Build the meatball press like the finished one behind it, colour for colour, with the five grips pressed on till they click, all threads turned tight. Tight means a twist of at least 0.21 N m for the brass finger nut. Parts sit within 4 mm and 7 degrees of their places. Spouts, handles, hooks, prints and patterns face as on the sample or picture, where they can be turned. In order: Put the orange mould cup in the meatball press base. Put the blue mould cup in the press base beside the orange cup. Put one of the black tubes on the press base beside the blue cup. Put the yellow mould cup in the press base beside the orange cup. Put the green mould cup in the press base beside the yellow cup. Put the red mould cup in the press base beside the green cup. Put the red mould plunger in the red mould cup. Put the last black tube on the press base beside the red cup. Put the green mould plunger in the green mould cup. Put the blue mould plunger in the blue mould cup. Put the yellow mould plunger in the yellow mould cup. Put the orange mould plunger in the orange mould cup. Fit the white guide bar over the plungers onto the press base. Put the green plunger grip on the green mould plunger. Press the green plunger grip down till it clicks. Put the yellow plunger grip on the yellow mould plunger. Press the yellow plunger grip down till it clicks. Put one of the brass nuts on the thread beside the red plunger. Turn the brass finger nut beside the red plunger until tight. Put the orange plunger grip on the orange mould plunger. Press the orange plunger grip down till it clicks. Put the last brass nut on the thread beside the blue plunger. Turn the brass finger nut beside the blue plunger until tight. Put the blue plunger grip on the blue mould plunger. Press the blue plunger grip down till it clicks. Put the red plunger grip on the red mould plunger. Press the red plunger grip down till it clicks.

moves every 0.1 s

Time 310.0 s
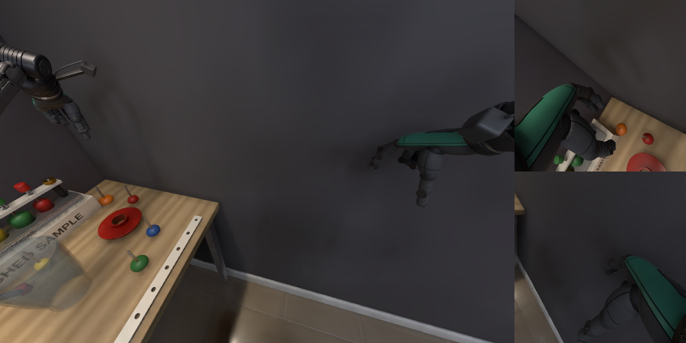C539 R580562315500600500474500597096t515488623i523606624m506606625r490540566l479539560e625568240 L370563371500600500571500429055t515488624i524418625m507418626r490460566l478461560e396547274 E500536

B515492496
B511494497
B508496498
hold
hold
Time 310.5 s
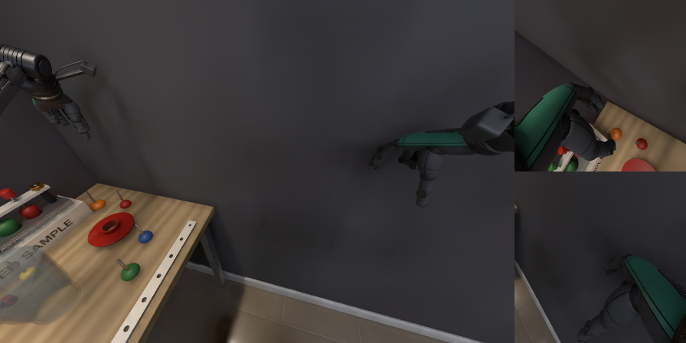C539 R580563315500600500474500597096t515488623i523606624m506606625r490540566l479539560e625568240 L370563371500600500571500429055t515488624i524418625m507418626r490460566l478461560e396546275 E500536

hold
hold
hold
hold
L500512500
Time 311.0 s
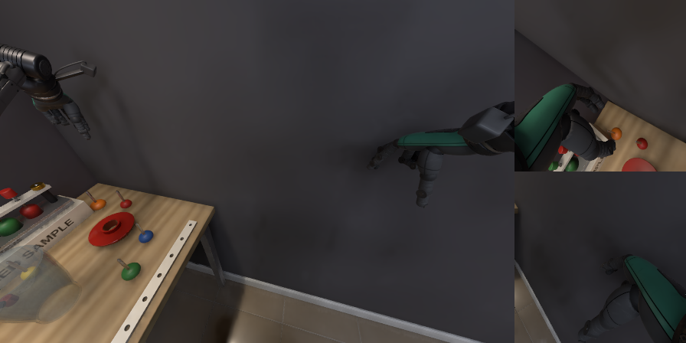C539 R580562315500600500474500597096t515488623i523606624m506606625r490540566l479539560e626568241 L370563371500600500571500429055t515488624i524418625m507418626r490460566l478461560e396547275 E500536

L498525498
L497541496
L496549496500499500500
L497556496
L497558496
